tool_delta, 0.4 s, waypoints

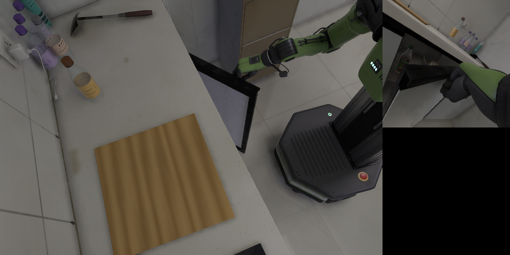R 98 946 644, -30 95 1, -95 -30 2, 0, tips 14 47 122, 23 49 125, 5 50 124, -10 42 60. Base. Camera 1254, -10 90 42, 99 11 0

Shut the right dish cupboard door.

R554516511490506485501t504521489i498488494m500491495r500501496 B500500500
